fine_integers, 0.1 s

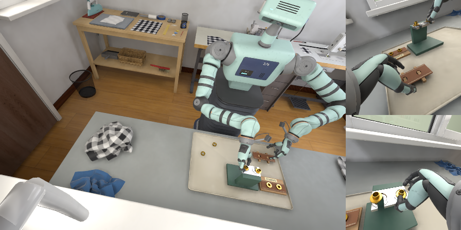R 612 -30 884, 42 43 -80, 76 -64 5, 18, tips 11 17 91, 15 59 92, 5 37 57. L 454 156 814, 0 -50 -86, -100 0 0, 37, tips 12 -5 105, 13 -73 106, 5 -37 63. Base. Camera 947 -377 1558, -65 -4 -76, -16 98 9
61165,-2983,88410,-25222,-11984,-8647,1815,1072,1715,9132,1483,5863,9209,506,3717,5666,45447,15577,81441,19213,-19250,5191,3709,1239,-519,10475,1295,-7296,10566,500,-3679,6251,0,0,0

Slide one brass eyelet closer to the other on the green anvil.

61237,-2082,89428,-25228,-11948,-8519,2005,1272,1615,9132,1383,6163,9209,506,3717,5966,45417,15582,81480,19215,-19256,5196,3682,1245,-516,10475,1298,-7317,10565,471,-3681,6202,5,10,0
